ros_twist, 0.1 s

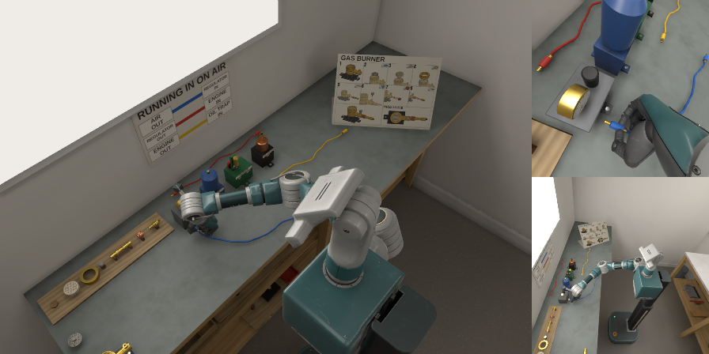R 617 5 24, 23 41 -88, -7 -90 -44, 1, tips 18 34 106, 19 56 108, 7 45 62, -10 43 56, -22 42 51. Base. Camera -106 364 1227, 46 -45 -77, -72 -69 -3

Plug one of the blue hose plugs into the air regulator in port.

twist: {linear: {x: 0.003, y: 0.004, z: -0.005}, angular: {x: 0.00, y: 0.00, z: 0.00}}
gripper: {position: 0.000}
thumb: {thumb_x: 0.000, thumb_y: 0.000, thumb_z: 0.000}
index: {index_x: 0.000, index_y: 0.000, index_z: 0.000}
middle: {middle_x: 0.000, middle_y: 0.000, middle_z: 0.000}
ring: {ring_x: 0.000, ring_y: 0.000, ring_z: 0.000}
little: {little_x: 0.000, little_y: 0.000, little_z: 0.000}
cmd_vel: {linear: {x: 0.000, y: 0.000}, angular: {z: 0.00}}
